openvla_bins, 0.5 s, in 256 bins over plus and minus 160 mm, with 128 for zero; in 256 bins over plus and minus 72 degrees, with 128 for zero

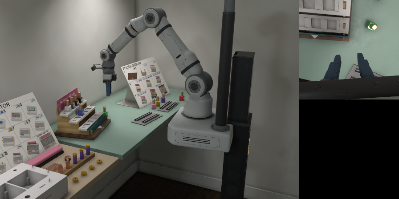R -236 -39 2112, -1 95 30, 7 -30 95, 34. Camera 807, 1 -95 -31

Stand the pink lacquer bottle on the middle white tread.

208 122 204 128 113 123 79
